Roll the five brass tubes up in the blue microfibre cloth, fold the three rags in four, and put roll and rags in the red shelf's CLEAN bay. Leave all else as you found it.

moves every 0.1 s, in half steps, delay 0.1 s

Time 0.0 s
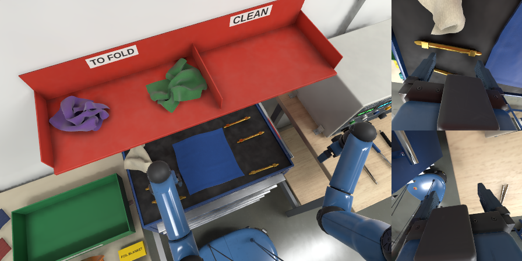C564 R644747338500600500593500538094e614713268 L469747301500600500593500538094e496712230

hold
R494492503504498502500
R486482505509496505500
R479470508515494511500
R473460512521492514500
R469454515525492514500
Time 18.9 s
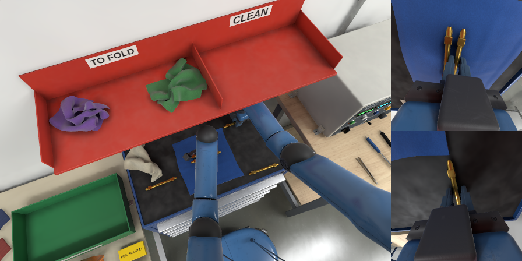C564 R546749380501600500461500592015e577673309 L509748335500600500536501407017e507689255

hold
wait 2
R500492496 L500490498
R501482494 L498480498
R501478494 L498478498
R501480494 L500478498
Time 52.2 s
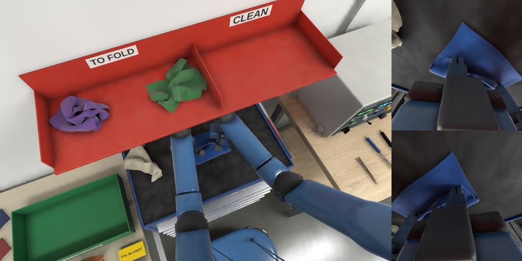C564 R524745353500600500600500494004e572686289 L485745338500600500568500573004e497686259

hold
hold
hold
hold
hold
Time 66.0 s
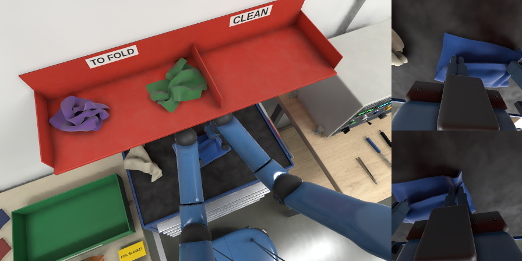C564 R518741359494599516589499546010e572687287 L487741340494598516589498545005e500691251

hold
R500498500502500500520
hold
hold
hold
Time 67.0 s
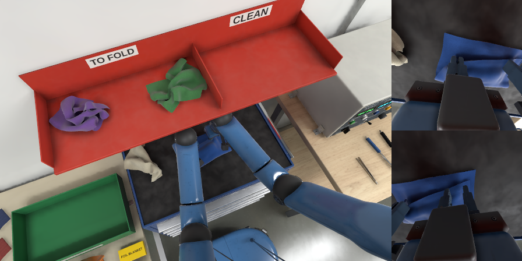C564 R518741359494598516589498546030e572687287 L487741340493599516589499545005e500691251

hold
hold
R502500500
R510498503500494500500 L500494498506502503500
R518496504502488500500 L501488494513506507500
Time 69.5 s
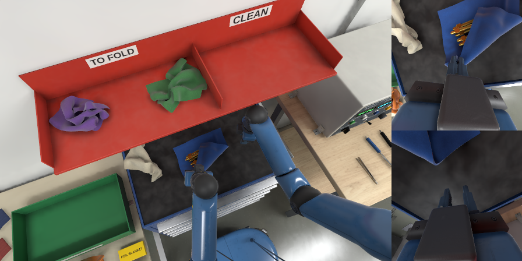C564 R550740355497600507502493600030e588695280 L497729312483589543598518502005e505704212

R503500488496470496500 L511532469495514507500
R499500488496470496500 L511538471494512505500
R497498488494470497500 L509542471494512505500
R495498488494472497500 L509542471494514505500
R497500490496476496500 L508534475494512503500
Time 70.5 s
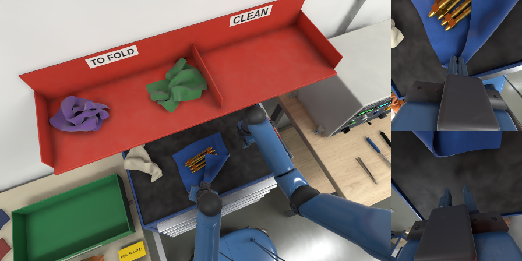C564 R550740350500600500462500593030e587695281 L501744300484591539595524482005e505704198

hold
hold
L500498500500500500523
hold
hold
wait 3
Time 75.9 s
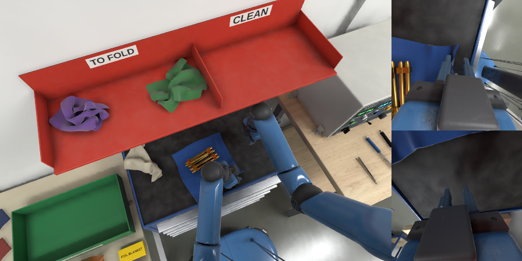C564 R556740354500600500462500593030e589695282 L541742313546587519545496411028e507702223

L506498499
R500500500
hold
L496498500500500502496
L482494506497500506500
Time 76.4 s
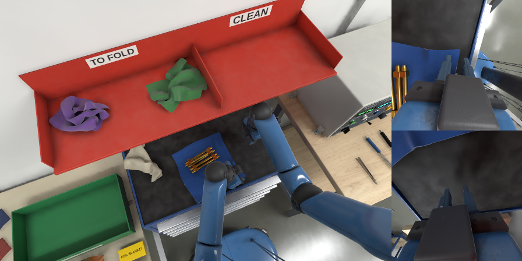C564 R556740354500600500462500593030e589695282 L543742313546587519545495411028e507702223

L465488511495498510496
L445484519491498517500
L432480526490496521496
L426484529490496523500
L426492531488496525500
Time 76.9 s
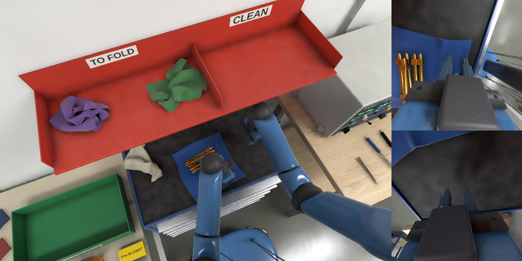C564 R556740354500600500462500593030e589695282 L532738317535592514547496412024e507700231

L429500532488496527506
L427506535490498527500
L427508537490498525500
L431508536490496525500
L442508529492498521500
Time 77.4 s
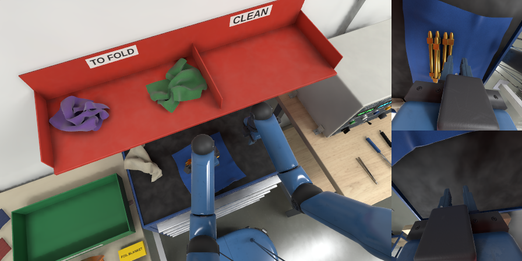C564 R556740354500600500462500593030e589695282 L511739326512599505550498413020e505695245

L458506520493498517500
L477502510
hold
hold
hold
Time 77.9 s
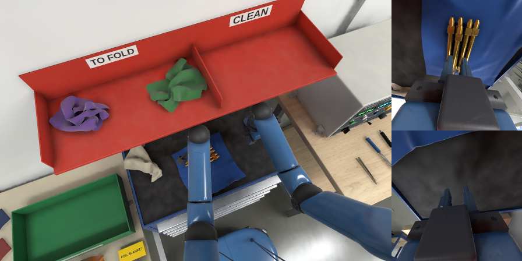C564 R556740354500600500462500593030e589695282 L502740331500600500552500414020e504691252

hold
hold
L498508504500502500500
L499516506
L499520506500502500500
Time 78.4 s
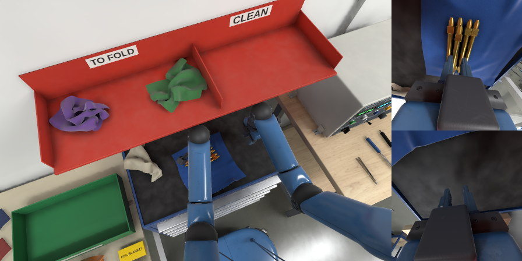C564 R556740354500600500462500593030e589695282 L502741331500600500551500414020e504691252

L499518506
L498510502
L500502500
hold
hold
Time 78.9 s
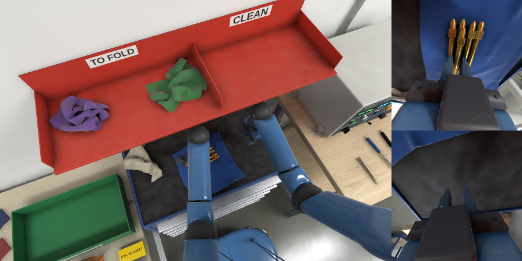C564 R556740354500600500462500593030e589695282 L501744333500600500550500414020e504691253

L500500500500502500480
hold
hold
hold
hold
hold
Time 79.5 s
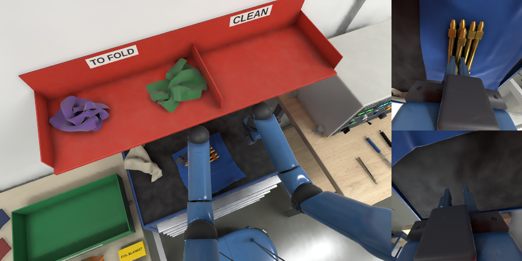C564 R556740354500600500462500593030e589695282 L501745333500600500550500413010e504691253

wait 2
L502494498
L504492496
L507492493500498500500
L511492489
L519494484500498500500
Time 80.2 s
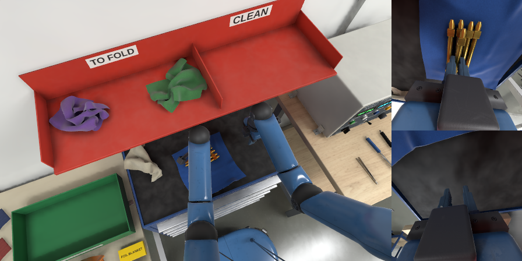C564 R556740354500600500462500593030e589695282 L502743332500600500550500414010e504691252

L522498482500498500500
L519502484500498500500
L513506489500498500500
L509506493
L504506498
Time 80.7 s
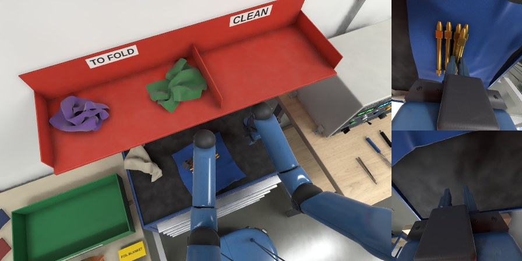C564 R557740354500600500462500593030e589695282 L507743328500600500552500414010e506693249

hold
hold
hold
L502500500500500500514
L502500500500500500507
hold
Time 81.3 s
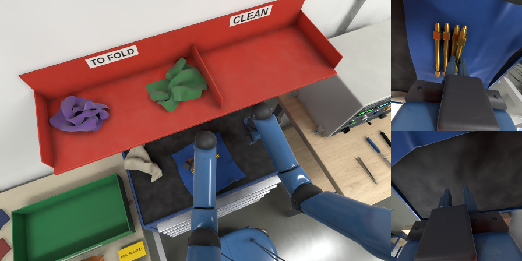C564 R556740354500600500462500593030e589695282 L507744328500600500552500415010e506693248

hold
hold
hold
hold
hold
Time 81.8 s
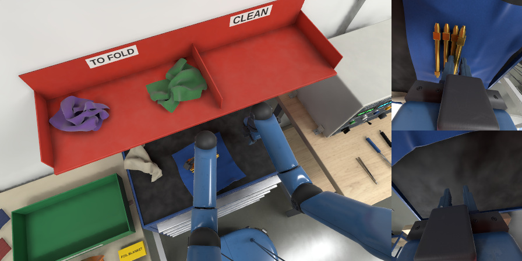C564 R556740354500600500462500593030e589695282 L507744328500600500552500415017e506693248

L498490498
L498482500
L493482509
L485486517
L478492528500498500500
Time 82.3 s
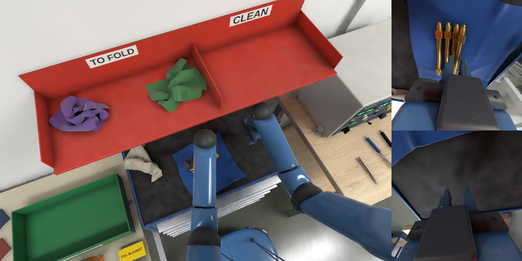C564 R556740354500600500462500593030e589695282 L507741329500600500552500415017e506693249

L475502536
L479508534
L484510526
L491510513
L496508504
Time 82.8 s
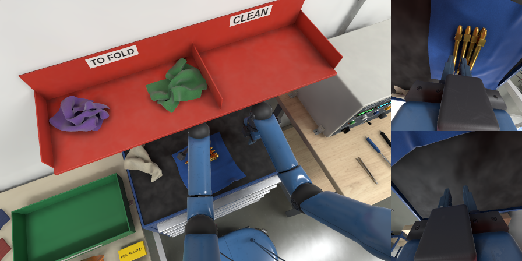C564 R556740355500600500462500593030e589695282 L501742337500600500553500415017e504688257

L498506500
hold
hold
hold
L502504500
L502510500
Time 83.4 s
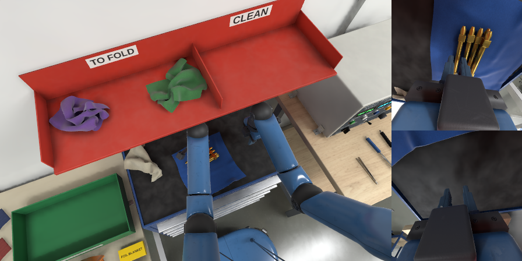C564 R556740354500600500462500593030e589695282 L500744337500600500553500415017e503688258

L500512500
L500512500
L500514500500498500500
L500516498
L500518498
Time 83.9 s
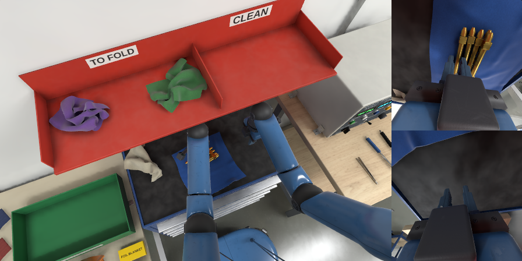C564 R556740354500600500462500593030e589695282 L500746338500600500553500415017e503687258

hold
hold
hold
hold
L498504498
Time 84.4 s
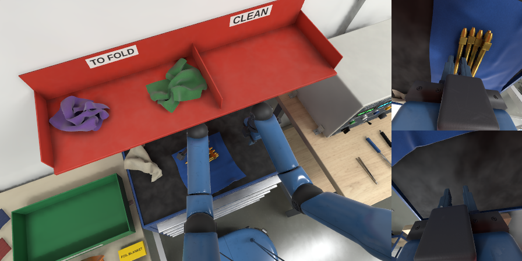C564 R557740354500600500462500593030e589695282 L501746338501600500553500415017e503687258

L496494498
L494494501500498502500
L494498501500496502500
L498498498
hold
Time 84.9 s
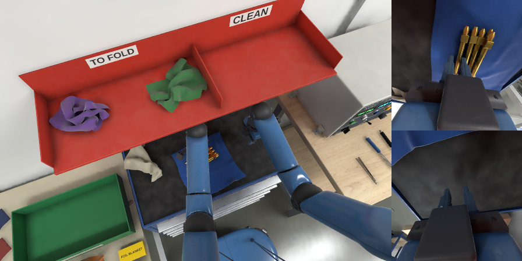C564 R556740355500600500462500593030e589695282 L499745338500600500555500416017e503687258

hold
hold
hold
L500504502
L500508500
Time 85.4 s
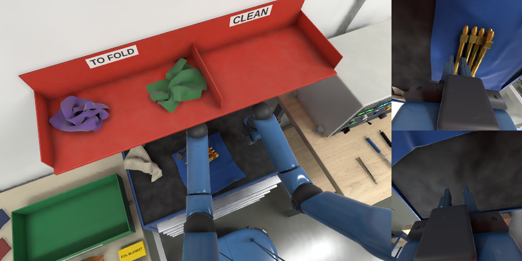C564 R556740354500600500462500593030e589695282 L500745338500600500555500416017e503687258

L500510500
L500510500
L500512500
L500508500
L500504500
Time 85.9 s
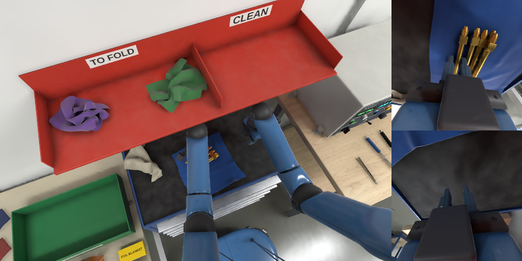C564 R556740354500600500462500593030e589695282 L500748338500600500555500416017e503687258

hold
L500500500
hold
L500500500500500500492
L500500500500500500492
L500500500500500500492
hold
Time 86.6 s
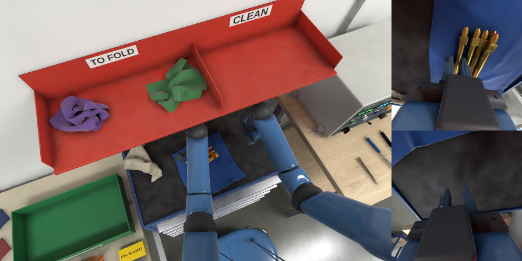C564 R556740354500600500462500593030e589695282 L500748338500600500555500416017e503687258

hold
L500500500500500500495
L500500500500500500495
L500500500500500500495
hold
hold
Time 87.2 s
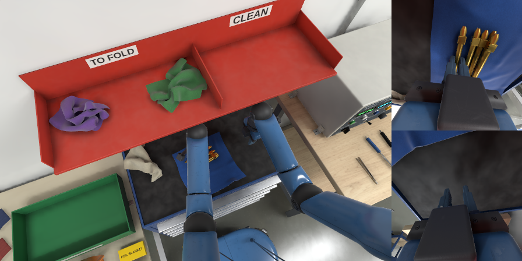C564 R556740354500600500462500593030e589695282 L500748338500600500555500416010e503687258

hold
hold
L500492500
L500484498
L503478494
L507478489
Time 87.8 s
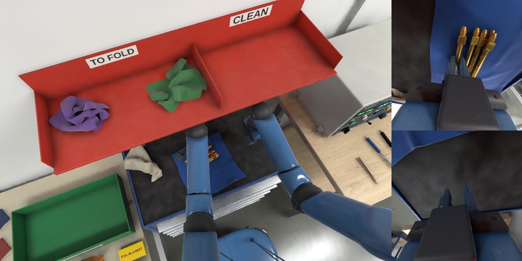C564 R556740354500600500462500593030e589695282 L500746338500600500555500416010e503687258

L513486483
L516494478
L514500481
L511502485
L507506489
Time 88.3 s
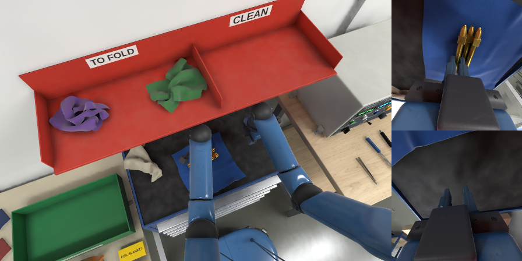C564 R556740354500600500462500593030e589695282 L503743333500600500555500416010e504690254

L504506496
hold
hold
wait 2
L500500500500502500514
L500500500500502500505
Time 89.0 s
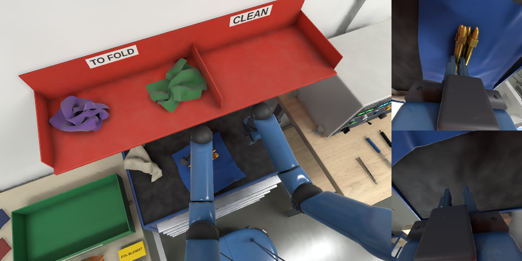C564 R556740354500600500462500593030e589695282 L504744332500600500555500416010e505691253

hold
hold
hold
hold
hold
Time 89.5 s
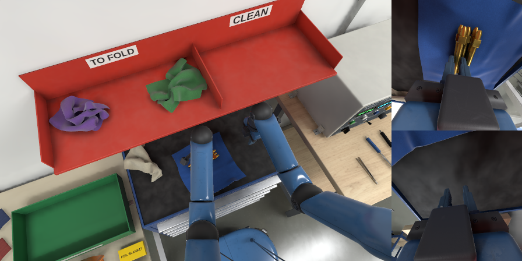C564 R556740354500600500462500593030e589695282 L504744332500600500554500416015e505691253

hold
L500490498
L500482498
L500478500
L500480500
L500488500
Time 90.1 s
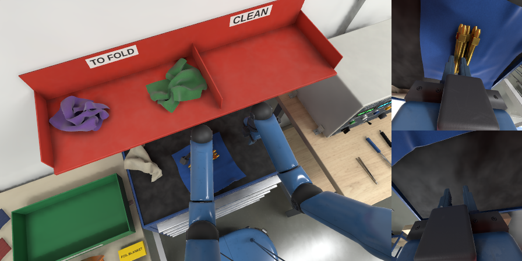C564 R556740354500600500462500593030e589695282 L504741332500600500554500416015e505691253

hold
hold
hold
R494498501500506500496 L496498498502494500511
R488498503502514502500 L490498499504486500500
